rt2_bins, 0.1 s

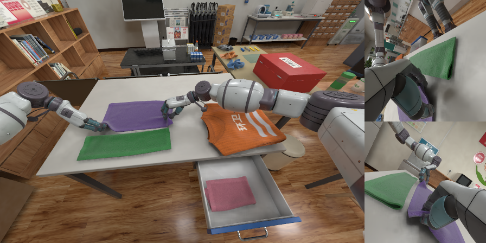R 720 28 832, 0 44 -90, 0 90 44, 0, tips 23 50 153, 29 69 155, 6 64 154. L 689 405 845, 39 -31 -87, 62 78 0, 52, tips 21 -22 153, 30 -95 155, 6 -94 154. Base. Head -6 49. Camera 226 -8 1349, 66 -6 -75, -10 -100 0

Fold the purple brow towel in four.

0 128 128 128 128 128 128 255 128 128 128 128 128 128 128 128 128 127 133 128 128 128 128 142 128 128 128 128 128 128 128 128 128 128 128 128 128 128
